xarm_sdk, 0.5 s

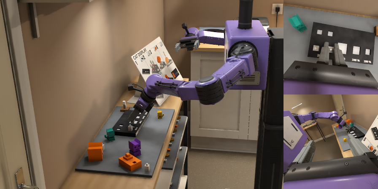R 326 -219 273, 15 99 -7, 97 -16 -19, 94. L 556 233 76, 56 -10 -82, -17 -99 0, 15. Base. Camera 260 1917 893, 13 -91 -38, -99 -13 -4
right.set_servo_cartesian([326.0, -219.1, 273.4, -110.6, -78.6, 11.4])
right.set_gripper_position(850)
left.set_servo_cartesian([555.8, 232.5, 75.6, 179.9, -34.7, -9.6])
left.set_gripper_position(136)
base.move(0.0, 0.0, 0.0)

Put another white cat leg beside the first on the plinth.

right.set_servo_cartesian([326.0, -219.2, 273.4, -110.6, -78.6, 11.3])
left.set_servo_cartesian([555.6, 236.9, 63.7, 179.7, -34.8, -9.0])
left.set_gripper_position(68)
